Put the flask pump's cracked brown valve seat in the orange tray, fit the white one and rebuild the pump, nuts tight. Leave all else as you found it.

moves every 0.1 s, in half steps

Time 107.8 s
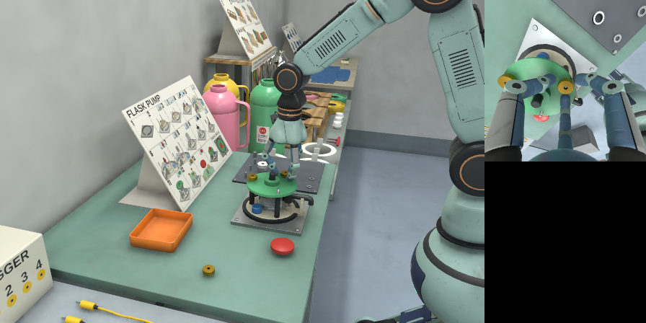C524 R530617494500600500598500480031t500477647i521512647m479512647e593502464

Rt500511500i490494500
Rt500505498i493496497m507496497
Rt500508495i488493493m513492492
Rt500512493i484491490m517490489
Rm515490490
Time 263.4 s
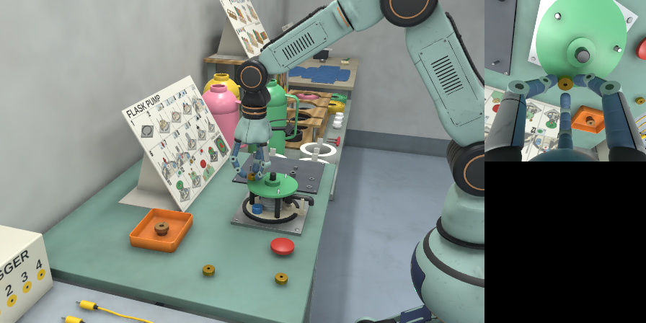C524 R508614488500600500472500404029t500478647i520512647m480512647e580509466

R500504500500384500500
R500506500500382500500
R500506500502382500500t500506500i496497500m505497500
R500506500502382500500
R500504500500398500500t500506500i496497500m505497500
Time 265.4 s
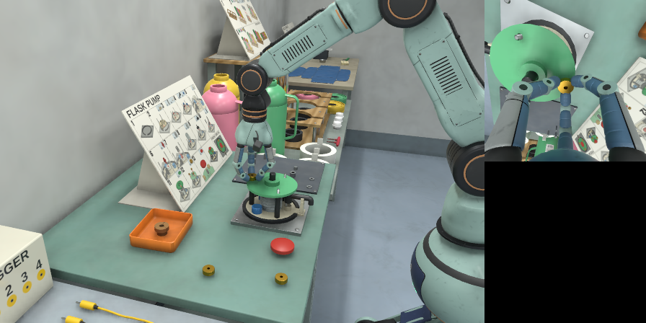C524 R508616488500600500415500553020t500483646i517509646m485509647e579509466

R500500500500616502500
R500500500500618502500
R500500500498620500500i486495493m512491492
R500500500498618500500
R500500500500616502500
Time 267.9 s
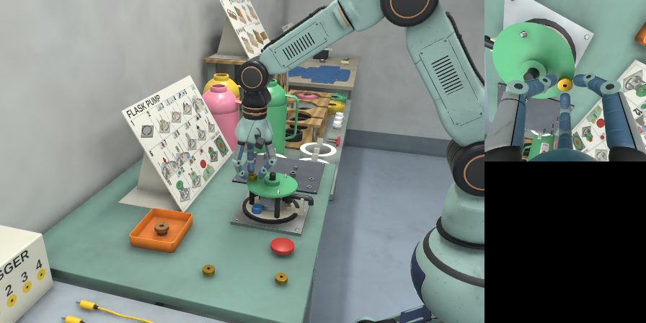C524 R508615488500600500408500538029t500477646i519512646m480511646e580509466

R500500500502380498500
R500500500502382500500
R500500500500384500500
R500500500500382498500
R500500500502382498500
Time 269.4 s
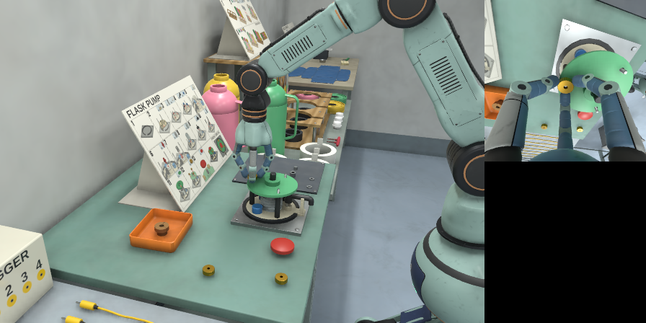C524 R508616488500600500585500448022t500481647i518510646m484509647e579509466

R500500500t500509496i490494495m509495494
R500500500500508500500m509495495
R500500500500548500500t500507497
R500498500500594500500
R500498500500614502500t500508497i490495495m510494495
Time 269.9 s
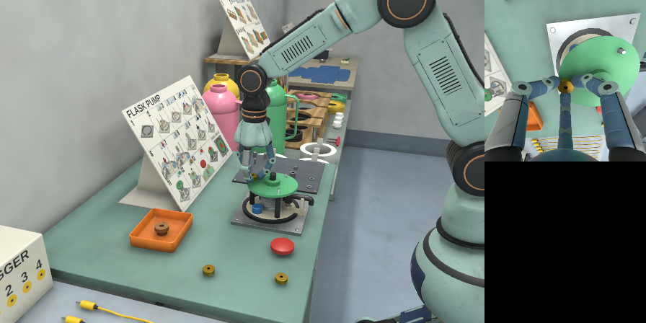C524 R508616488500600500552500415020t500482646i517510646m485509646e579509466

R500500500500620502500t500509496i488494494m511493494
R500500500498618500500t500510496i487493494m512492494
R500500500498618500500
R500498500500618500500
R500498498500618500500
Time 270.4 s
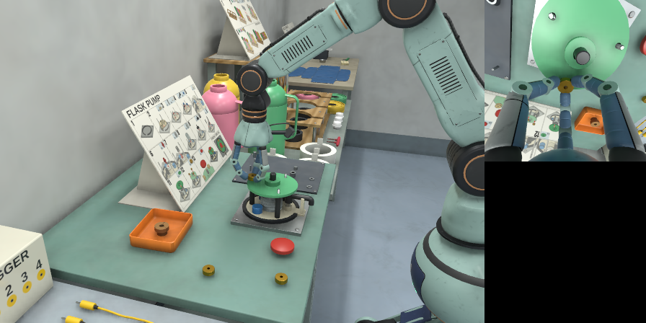C524 R508616488500600500446500416020t500482646i517510646m485509646e579509466

R500500498498618502500
R500500500498616502500
R500500500500618500500
R500500500500618500500
R500500500498620500500
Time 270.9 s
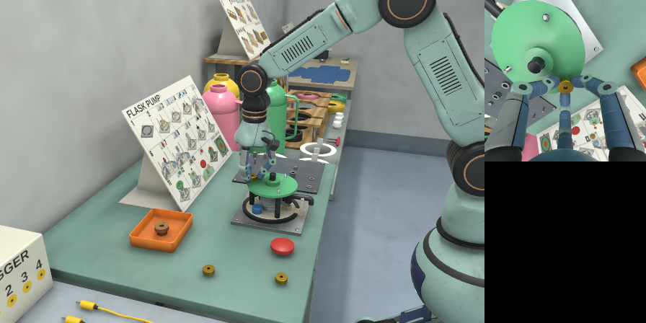C524 R508617488500600500401500511020t500482646i516509646m485509646e579509466

R500500500498620502500
R500500500500616502500
R500500500500616500500t500510495i487494494
R498500500500618500500
R498500500500620500500
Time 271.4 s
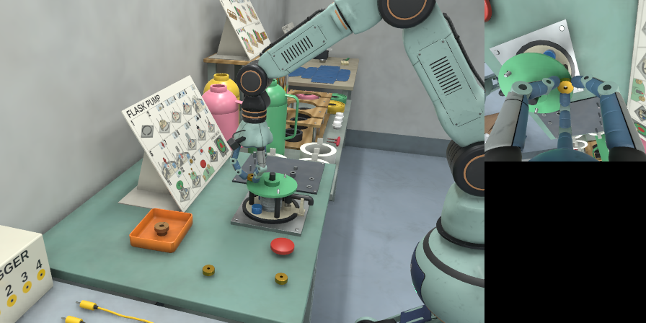C524 R508617488500600500466500594020t500482646i516510646m485508646e579509466

R500498500500618502500
R500500500500618502500
R500500500500618502500
R500498500498618500500
R500500500498618500500
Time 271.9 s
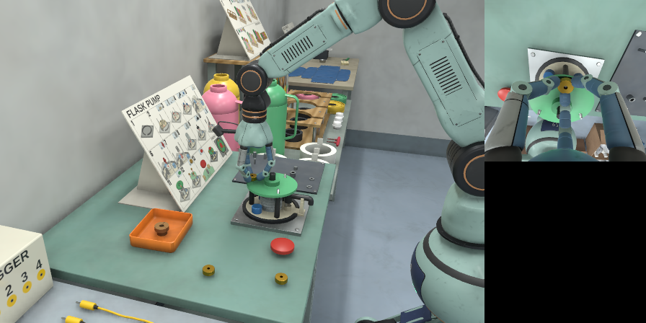C524 R508617488500600500570500572020t500482646i516510646m485509646e579509466

R500500502500616500500t500508497i490495495m509495495
R500498500500618500500t500503499i497498499m503498499
R500498500500604502500t500499500i501501500m499500500
R500496500500520500500t500497500i502502500m497501500
R500494500502432500500i502502500
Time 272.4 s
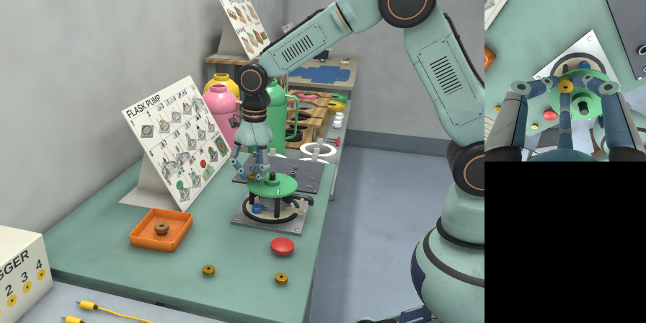C524 R508616488500600500598500519025t500480646i518511646m483509647e579509466

R500494500502390500500m498501500
R500494500500380500500t500499500i501500500m498501500
R500496500500382498500t500499500m499501500
R500498500500382498500t500499500m499501500
R500498500500382500500t500499500m499501500
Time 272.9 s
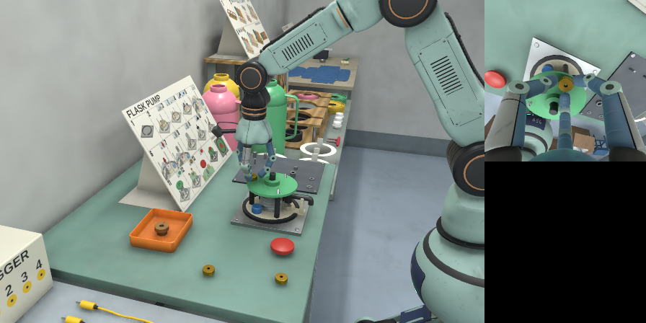C524 R508615488500600500526500597028t500478646i519512646m481511647e579509466

R500500500500382500500t500499500
R502500500502384500500i501500500
R500500500502384500500
R500500500500382498500
R500500500500382498500
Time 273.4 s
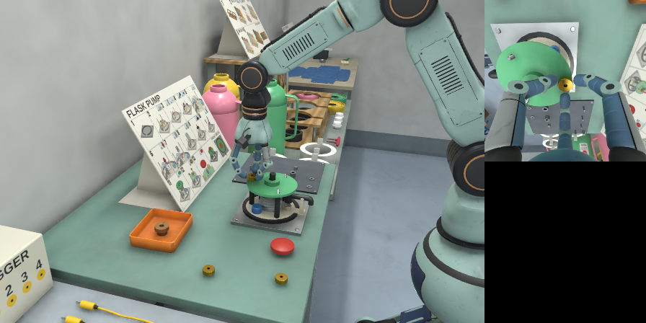C524 R508615488500600500425500566030t500477646i520512646m480511647e580509466

R500500500500384500500
R500500500500382500500
R500500500502382498500
R500500500502382498500
R500500500500380500500
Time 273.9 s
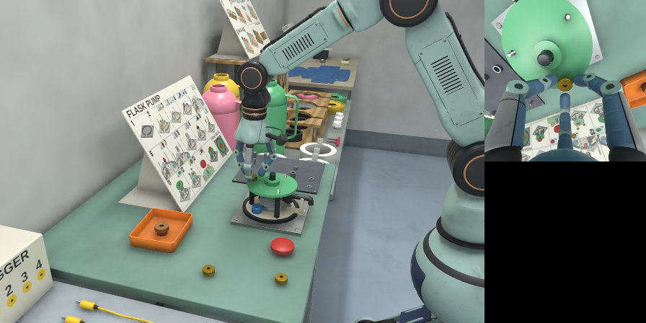C524 R508615488500600500407500462030t500477646i520512646m480511647e580509466

R500500500500382500500
R500500500500380500500
R500500500502382498500
R500502500502382498500
R500504500500384500500
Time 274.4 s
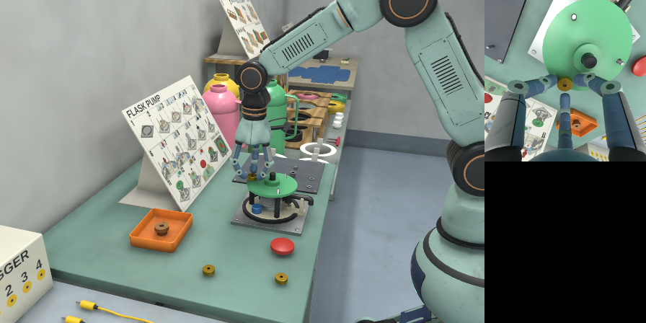C524 R508615488500600500494500400030t500477646i520512646m480511647e580509466

R500506500500384500500
R500506500502382500500t500505500i496498500m504498500
R500506500502380500500
R500504500500398500500t500505500i497497500m504498500
R500502500500482500500t500499500i501500500m505498500
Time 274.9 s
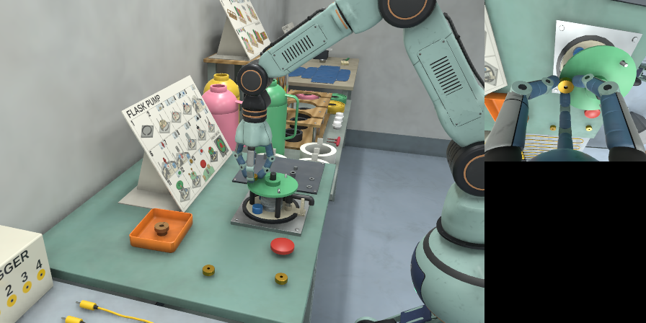C524 R508616488500600500579500438023t500481647i518511647m483509647e579509466

R500502500500570500500t500501499i499498499m502499499
R500502500500610500500t500506498i493495497m506496497
R500500500500616500500t500510496i488493494m510493494
R500500500500618502500t500512495i485493493m513492493
R500500500500618502500
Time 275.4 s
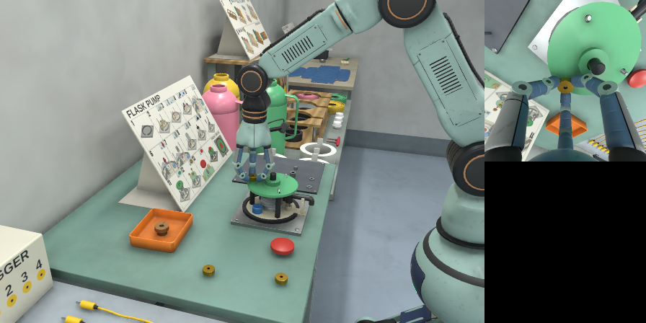C524 R508617489500600500499500400020t500482646i517509646m485509646e579509466

R500498500498618500500m512492493
R500500500498618500500
R500500500500618502500
R500498500500618502500
R498498500498618500500
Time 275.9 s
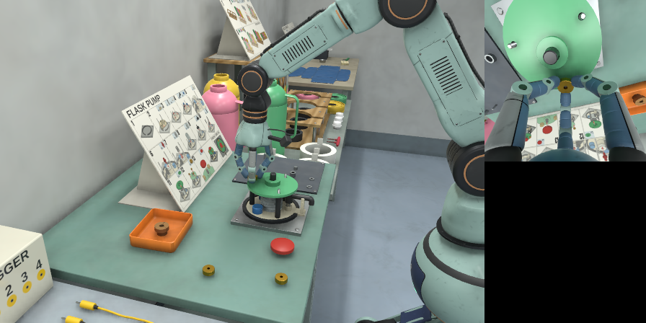C524 R508617488500600500410500457020t500482646i516509646m485509646e579509466

R498500500498618500500
R500500500500618502500
R500498500500618502500
R500498500498616500500
R500498500498618500500
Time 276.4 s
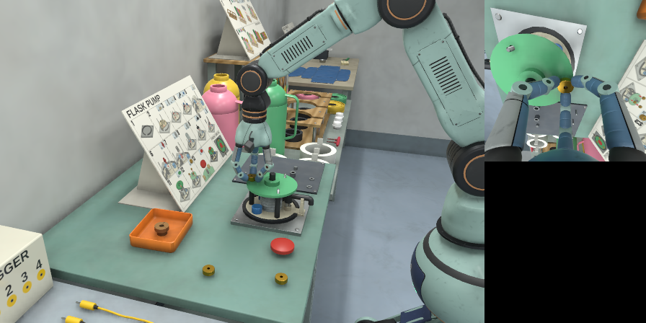C524 R508617488500600500421500561020t500482646i516509646m485509646e579509466

R500498500500620502500
R500498500500620502500
R500498500500616500500
R500500500500618500500
R498500500500618502500
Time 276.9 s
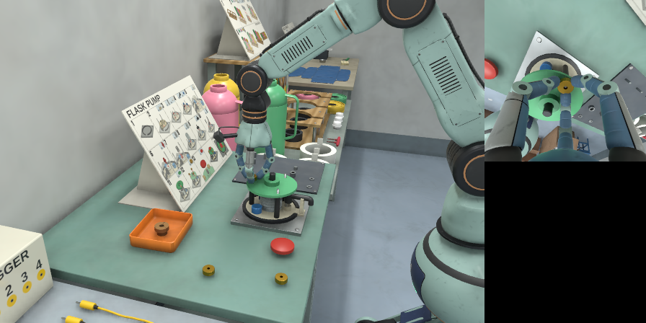C524 R508617488500600500531500595020t500482646i516509646m485510646e579509466

R500498500500620502500
R500498500498618500500
R500498500498618500500i486495493m511490493
R500500500500618500500i485496493m509488494
R500500500500612500500
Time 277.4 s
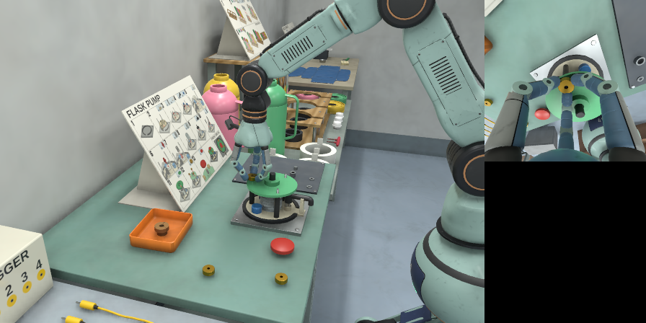C524 R508617489500600500599500515021t500483646i519508646m487511646e579509466

R500498498500568500500i483497493
R500498498500524500500
R500500500
R500500500i482498493m509489494
hold
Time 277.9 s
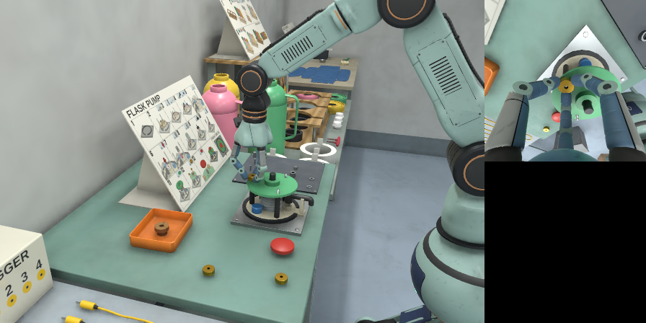C524 R508617488500600500600500494020t500483646i518509646m486510646e579509466

hold
Rt500508497i487496495m507492496
Rt500503499i496499499m502497499
Rt500499500i501500500m499500500
Rt500497500i503502500m497501500
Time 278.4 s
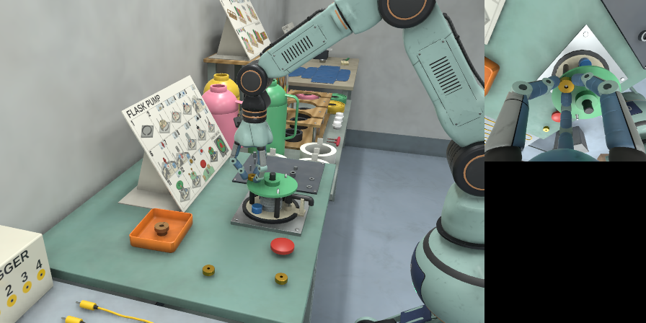C524 R508617488500600500600500495022t500482647i519509647m486510646e579509466

Rt500495500i504503500m495502500
Rt500492500i505505500m492503500
Rt500494500i502503500
Rm496501500
R500496500
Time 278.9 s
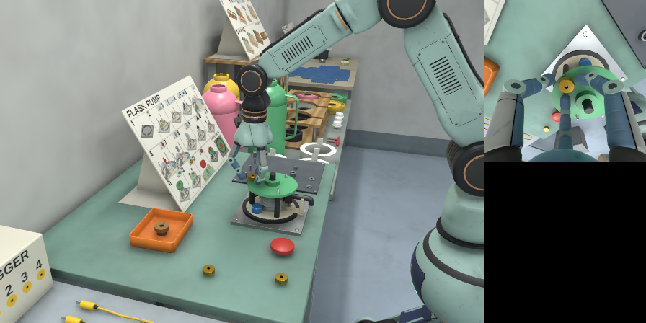C524 R508617488500600500600500494037t500474647i523513647m478513646e579509466

R500478500
R498460496500496500500
R493454482500472500500
R486458463500444500500
R479482447502420500500
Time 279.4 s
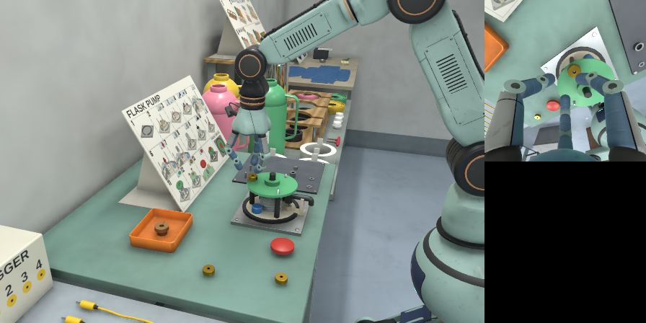C524 R506607483500600500597500523037t500473647i523513647m477513646e582507464

R477510435502404500500
R475524433500396498500
R475526433500396498500
R475526431500396500500
R475526433498398500500
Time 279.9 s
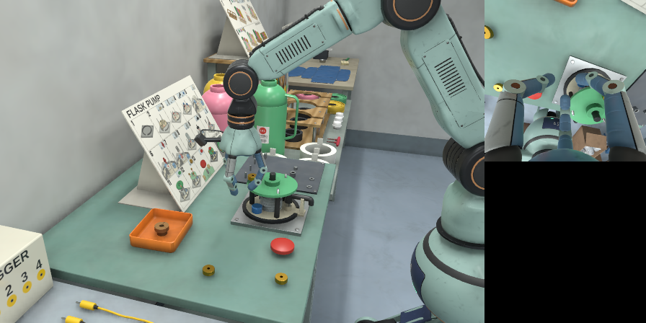C524 R500612466500600501545499589037t500473647i523513647m477513646e577510459

R475526433498398500500
R475526433500396500500
R475526431500396500500
R473526433498398500500
R475526433498396500500
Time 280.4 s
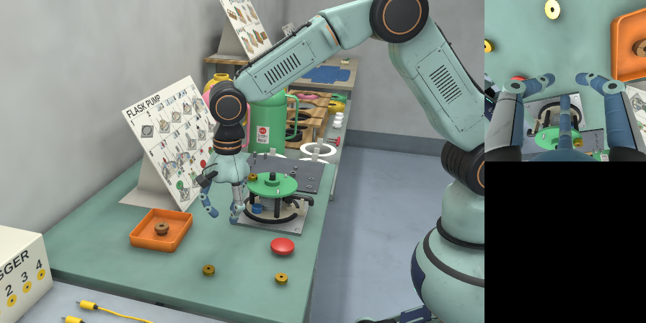C524 R492620446500600500442500582037t500473647i523513647m477513646e569515453

R475526433500396500500
R475526433500398502500
R475526433500398500500
R475526435500400500500
R477528437500404500500
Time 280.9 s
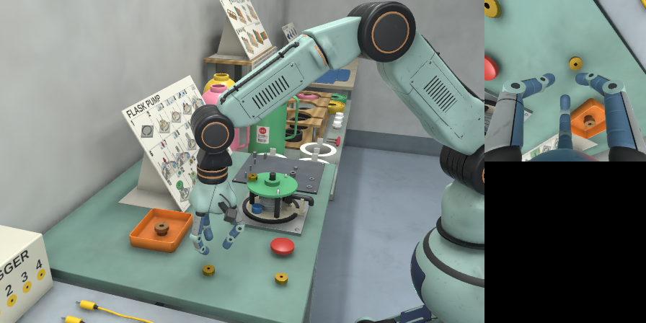C524 R486627427500600501400500499037t500473647i523513647m477513646e561522445

R484530455500430500500
R491532476498460500500
R497520490498482502500
hold
R500500500
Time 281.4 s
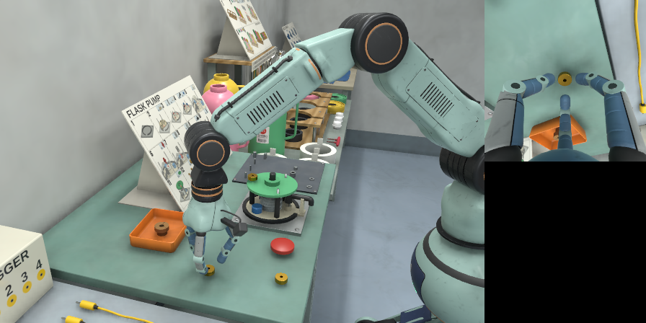C524 R484633422500600500404500472037t500473647i523513647m477513646e557527442

hold
R500502502
R502510502
R502520500
R500526500
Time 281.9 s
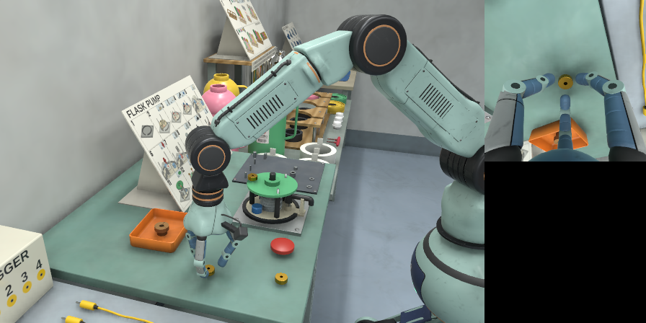C524 R484636423500600500404500472037t500473647i523513647m477513646e556527442

R500524500
R500514500
hold
hold
R500500500t500506500i494497500m505497500
Rt500512500i489494500m510494500
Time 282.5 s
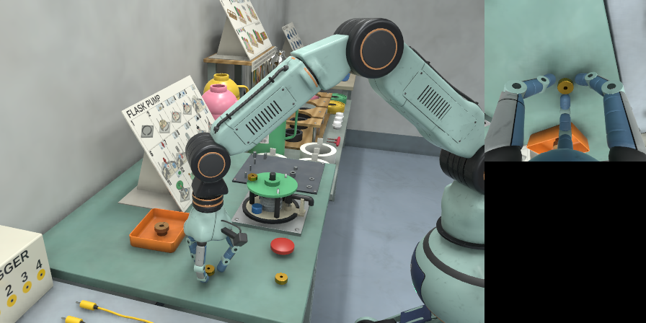C524 R484638423500600500404500472035t500475647i522513647m478513646e555529442

Rt500511500m510494500
Rt500504499i495497498m505497499
Rt500506496i491495494m508496495
Rt500509494i486492491m513493492
Rt500510495
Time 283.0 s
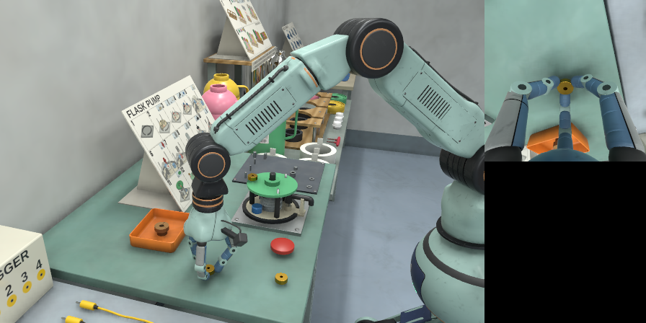C524 R484638423500600500404500472020t500482646i516510646m484509646e555529442

hold
Ri488492494
hold
hold
R500480500
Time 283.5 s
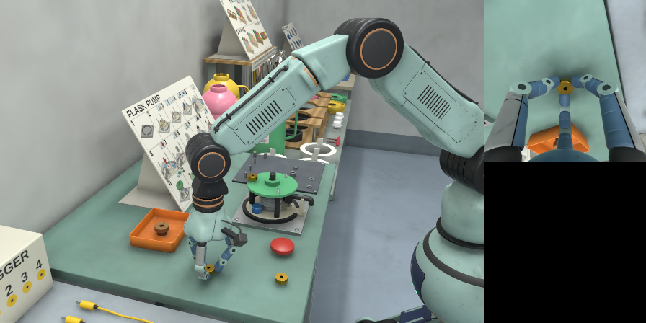C524 R484638423500600500404500472020t500482646i516509646m484509646e555529442

R502460504500496500500
R511446513500482500500
R521440525500464498500
R536446544502438498500
R547458560502416500500
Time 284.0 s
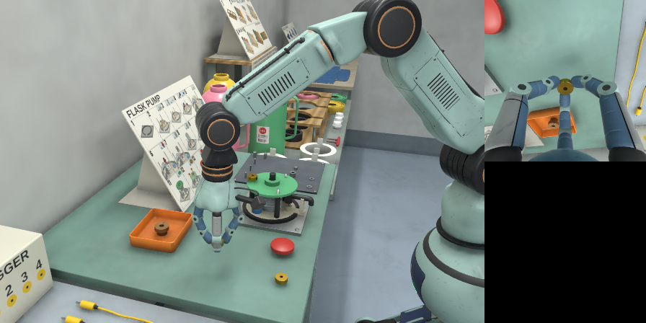C524 R490624430500600500420500440020t500482646i516509646m484509646e563520445

R555464569500406500500
R557466569500402498500
R555468569502400498500
R555468569502402498500
R555468569502402498500
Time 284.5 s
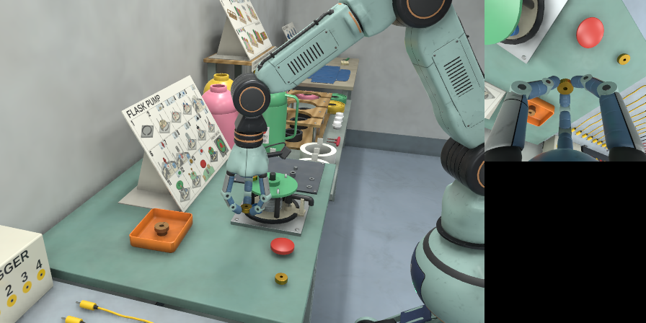C524 R505615449500600499499499400020t500482646i516509646m484509646e578508454

R555468569502402498500
R557468569502402500500i489491494m513494493
R555468569502402500500
R553470565502404498500
R547474558502412498500
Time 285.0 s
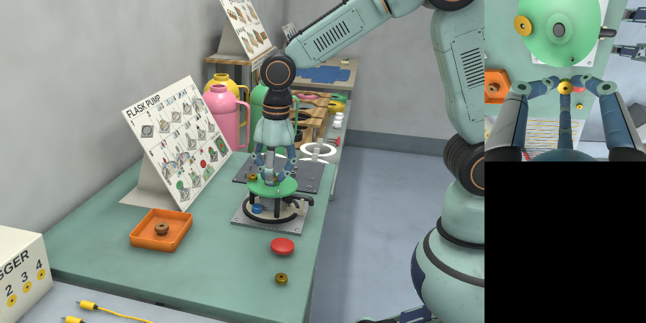C524 R520606467500600499579500438020t500482646i517508646m485509645e594501458

R534494542502438498500
R521512525502464498500
R507512512502482500500
R502504504
hold
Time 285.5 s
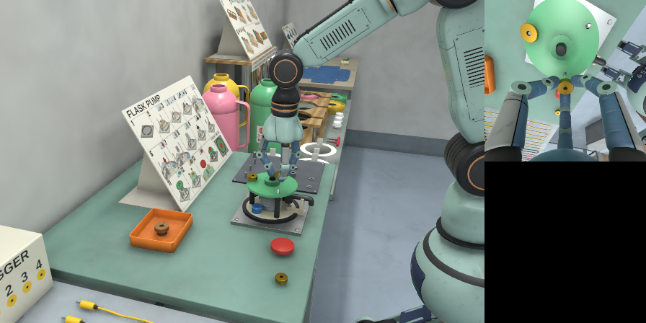C524 R524607472500600500591500459020t500482646i517508646m485509645e597500459

Ri487493494m511494494
R498502500
R498516500
R498530498
R498534498
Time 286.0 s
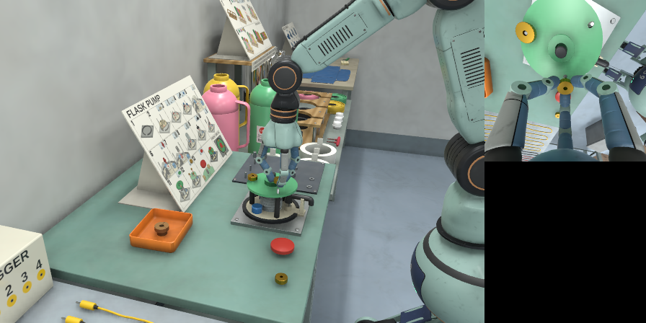C524 R523611472500600500591500459020t500482646i516509646m484509646e595501459

R498530500
R500522500
R502516500
hold
hold
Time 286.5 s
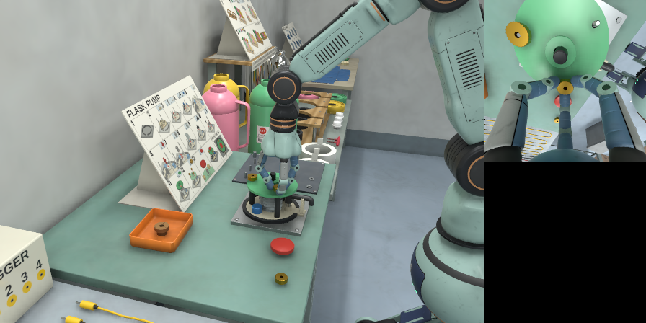C524 R523616472500600500591500459020t500482646i516509646m484509645e592502460

hold
R500502500500550500500
R500502500500600500500
R500500500498616500500
R500500500498618500500
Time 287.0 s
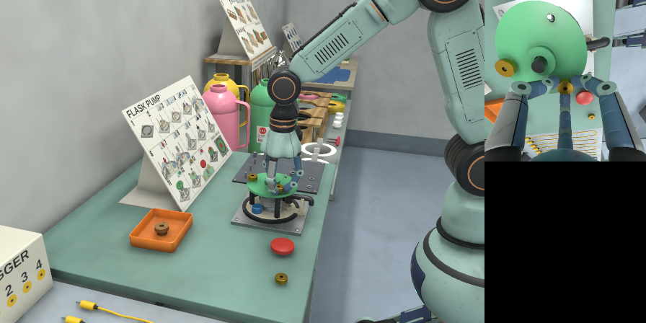C524 R523616472500600500544500410020t500482646i516509646m484509645e592502460

R500502500500618500500
R500502498500618500500
R500500498500620500500
R500500500498620500500
R500502500498618502500
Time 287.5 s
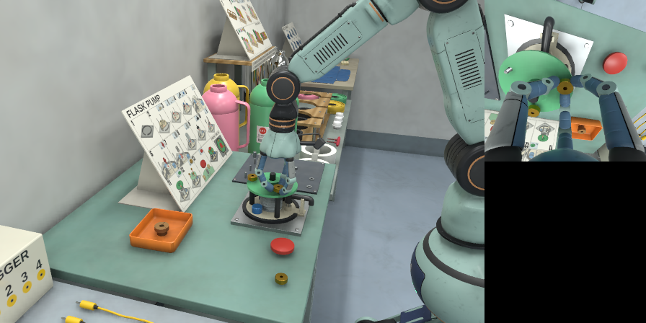C524 R523616472500600500438500421020t500482646i516509646m484509645e592502460

R500502500500618502500
R500500500500618500500
R500500498500618500500
R500502498500618500500
R500502500500618502500
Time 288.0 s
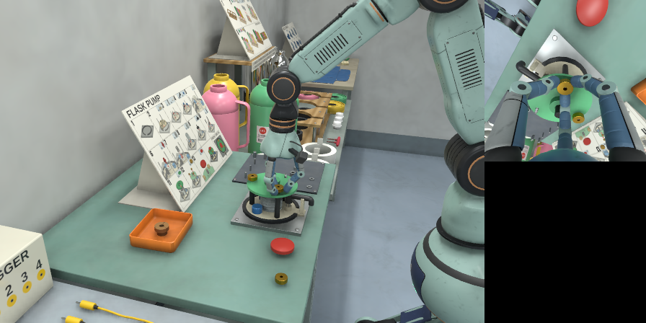C524 R523616472500600500402500520020t500482646i516509646m484509646e592502460

R500500500500620502500
R500500500498620502500m511492494
R500502500498618500500
R500502500500616500500
R500500500500618500500
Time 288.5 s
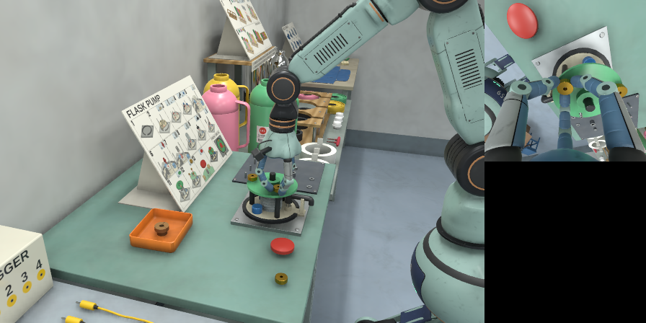C524 R523617472501600500475500597020t500482646i516509646m484509646e592502460

R500500500500616502500
R500502500500618502500
R500500500500618502500
R500500500498618500500
R500502500498618500500t500508497i491495496m509495496
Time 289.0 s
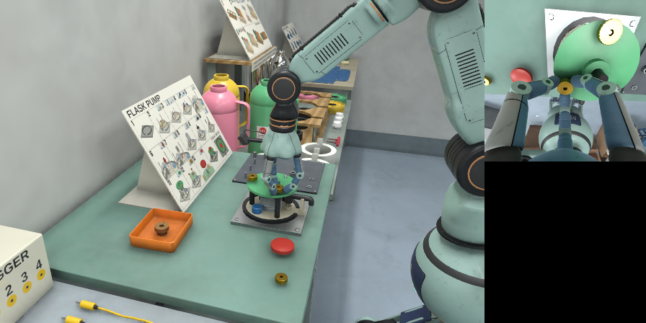C524 R523616472500600500576500565020t500482646i516508646m484509646e592502460

R498502500500620500500t500503499i497498499m503498499
R500500500500602500500t500499500i501501500m499500500
R500494500500520500500t500497500i502501500m498501500
R500490502500432500500
R500490502500390500500
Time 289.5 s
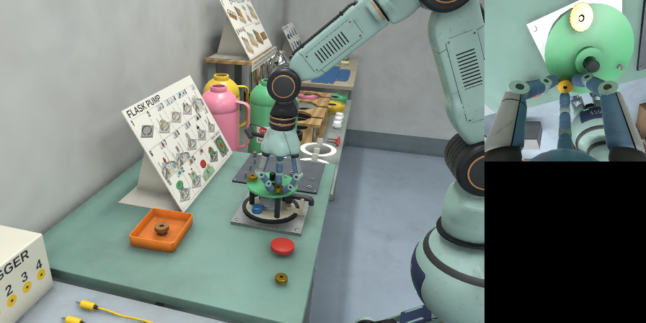C524 R523615472500600500586500551026t500479646i518510647m482510646e592502460

R500492500500382500500
R500494500502380500500
R500496500502380500500i502501500
R500498500500382498500t500499500m499501500
R500500500500384498500
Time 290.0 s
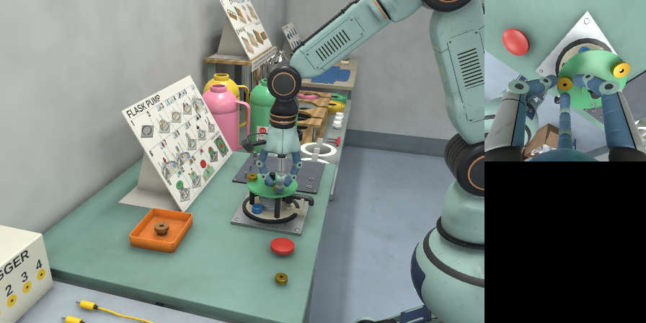C524 R523614472500600500492500600028t500478646i519511647m481510646e593501459

R500500500500382500500i501501500m499501501
R500500500500380500500
R500500500500380500500
R500500500500384498500
R500500500500382498500
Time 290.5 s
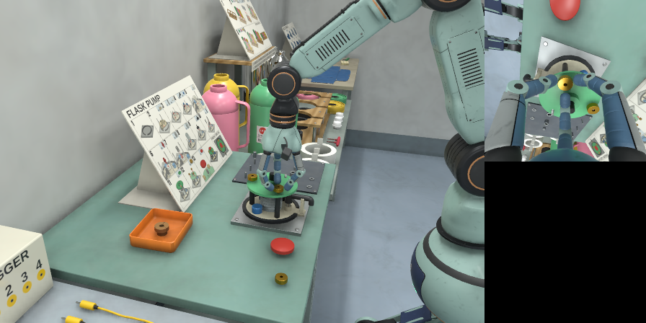C524 R523614472500600500412500547029t500478646i520511647m480511647e593501460

R500500500500382500500t500499500
R500500500500384500500
R500500500502380500500
R500500500502382500500
R500500500500382500500
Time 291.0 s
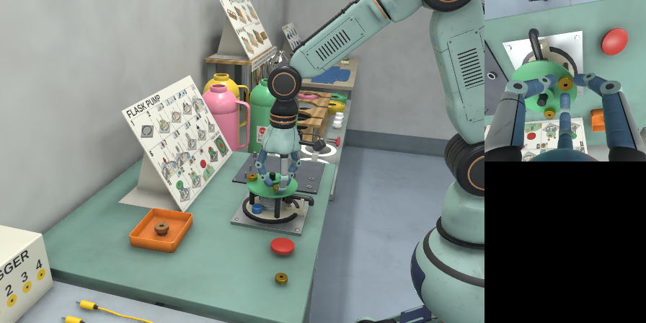C524 R523614472500600500426500433030t500477646i520511647m480511647e593501459

R500500500500382498500
R500502500502382498500
R500502500500384500500
R500504500500384500500
R500504500500382500500
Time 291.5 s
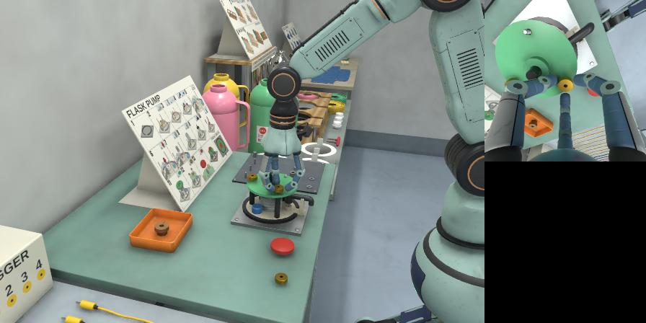C524 R523615472500600500528500404030t500477646i520511647m480511647e593502460

R500506500500382500500t500505500i496498500m505497500
R500506500502380500500t500509500
R500506500502398500500t500504500i496498500m505497500
R500504500500480500500t500499500i495497500m501500499
R500502500500570500500t500503499i497498499m505498498
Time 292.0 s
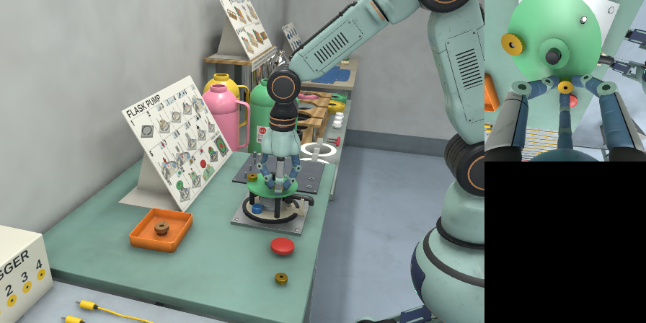C524 R523616472500600500578500438023t500481647i517509647m483510647e592502460

R500500500500612500500t500508497i492495496m510495495
R500500500500620502500t500512495i487494492m515491492
R500500500500618502500i485493492m515490492
R500500500498620500500t500511495
R500500500498618500500i486494493
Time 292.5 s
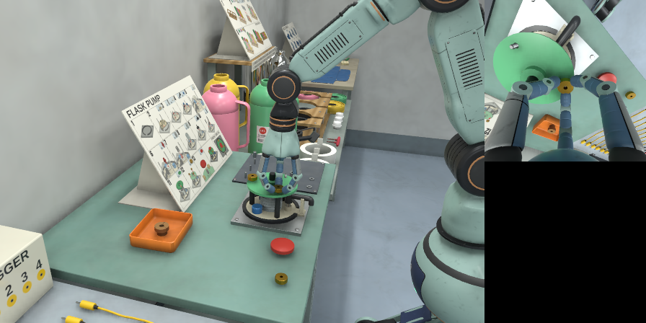C524 R523616472500600500478500402020t500482646i516508646m485510647e592502460

R500500500500618500500
R500500500500616500500
R500500500500618500500
R500500500500620502500
R500500500498620502500
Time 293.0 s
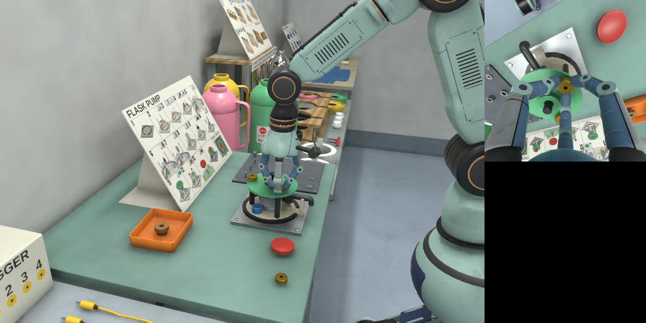C524 R523616472500600501406500466020t500482646i516508646m485510647e592502460

R500500500498616502500
R498500500500620500500
R500500500500618500500
R500500502498618500500i486495493m513490492
R500500502498618502500
